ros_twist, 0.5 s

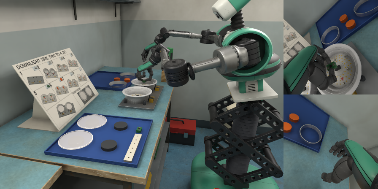R 595 -334 901, 1 -1 -100, 98 -18 1, 64, tips 15 7 124, 21 86 125, 4 87 125, -13 87 121, -27 89 109. L 557 -14 839, 0 0 -100, -100 -1 0, 6, tips 17 -32 106, 18 -61 108, 7 -45 63, -10 -43 56, -22 -42 51. Base. Camera 279 1168 1229, 22 -91 -36, -97 -24 0

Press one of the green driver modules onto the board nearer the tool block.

right_twist: {linear: {x: 0.000, y: 0.000, z: 0.000}, angular: {x: 0.00, y: 0.00, z: 0.00}}
right_gripper: {position: 0.064}
right_thumb: {thumb_x: 0.000, thumb_y: 0.000, thumb_z: 0.000}
right_index: {index_x: 0.000, index_y: 0.000, index_z: 0.000}
right_middle: {middle_x: 0.000, middle_y: 0.000, middle_z: 0.000}
right_ring: {ring_x: 0.000, ring_y: 0.000, ring_z: 0.000}
right_little: {little_x: 0.000, little_y: 0.000, little_z: 0.000}
left_twist: {linear: {x: 0.000, y: -0.005, z: -0.049}, angular: {x: -0.05, y: 0.00, z: -0.05}}
left_gripper: {position: 0.000}
left_thumb: {thumb_x: 0.000, thumb_y: 0.000, thumb_z: 0.000}
left_index: {index_x: 0.000, index_y: 0.000, index_z: 0.000}
left_middle: {middle_x: 0.000, middle_y: 0.000, middle_z: 0.000}
left_ring: {ring_x: 0.000, ring_y: 0.000, ring_z: 0.000}
left_little: {little_x: 0.000, little_y: 0.000, little_z: 0.000}
cmd_vel: {linear: {x: 0.000, y: 0.000}, angular: {z: 0.000}}
